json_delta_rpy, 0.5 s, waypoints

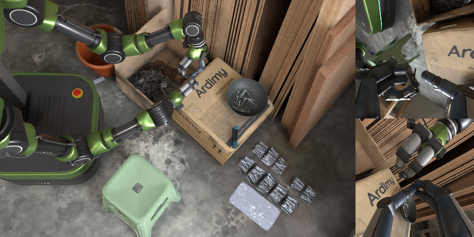R 659 110 423, 71 70 -6, 26 -18 95, 0, tips 0 -5 145, 12 6 146, -12 5 146. L 641 142 408, -26 -61 -75, 81 29 -52, 23, tips 0 21 129, 12 -19 130, -12 -19 130. Camera 505 -527 1678, 6 36 -93, 100 -2 6

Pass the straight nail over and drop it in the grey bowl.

{"right": {"position": {"x": 0.0, "y": 0.0, "z": -0.1}, "rotation": {"roll": -0.3, "pitch": 0.2, "yaw": 0.3}, "thumb": {"thumb_x": 0.0, "thumb_y": 4.0, "thumb_z": -2.0}, "index": {"index_x": 0.0, "index_y": -5.0, "index_z": -2.0}, "middle": {"middle_x": 0.0, "middle_y": -3.3, "middle_z": -1.3}}, "left": {"position": {"x": 1.2, "y": 18.0, "z": 8.2}, "rotation": {"roll": 0.0, "pitch": -0.1, "yaw": -0.5}, "grip": 0.19, "thumb": {"thumb_x": 0.0, "thumb_y": 1.1, "thumb_z": 0.1}, "middle": {"middle_x": 0.0, "middle_y": -0.4, "middle_z": 0.0}}}
